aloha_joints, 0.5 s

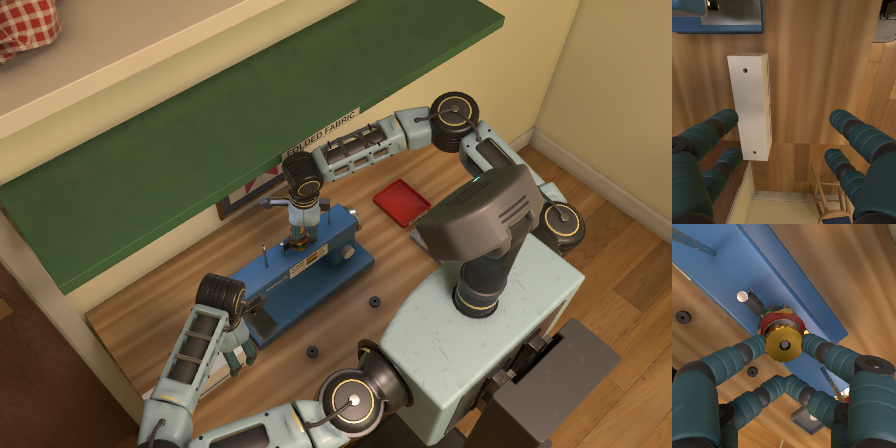R joints 101 13 -106 86 95 -79 112, 491 -11 243, 10 -7 -99, 75 -65 12, 23, tips 18 -19 130, 19 20 131, -19 6 126, -19 -5 126. L joints 104 78 -109 133 -96 85 -125, 368 283 239, 7 6 -100, -100 1 -7, 72, tips 19 44 131, 19 -44 131, -19 -44 131, -19 44 131. Torso joints 770. Base. Camera -141 444 1349, 44 -38 -81, -65 -76 0
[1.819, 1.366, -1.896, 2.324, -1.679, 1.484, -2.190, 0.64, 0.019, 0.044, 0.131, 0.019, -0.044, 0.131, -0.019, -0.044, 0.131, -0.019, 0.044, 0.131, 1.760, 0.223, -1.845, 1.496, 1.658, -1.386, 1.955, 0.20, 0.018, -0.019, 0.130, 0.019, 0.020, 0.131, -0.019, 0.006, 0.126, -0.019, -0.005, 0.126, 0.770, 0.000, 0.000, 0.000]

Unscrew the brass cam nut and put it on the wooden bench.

[1.935, 1.308, -1.791, 2.405, -1.456, 1.660, -2.059, 0.65, 0.019, 0.044, 0.131, 0.019, -0.044, 0.131, -0.019, -0.045, 0.131, -0.019, 0.044, 0.131, 1.770, 0.220, -1.856, 1.498, 1.562, -1.350, 0.676, 0.07, 0.018, 0.001, 0.122, 0.019, -0.011, 0.115, -0.019, -0.010, 0.118, -0.019, 0.010, 0.116, 0.769, 0.000, 0.000, 0.000]
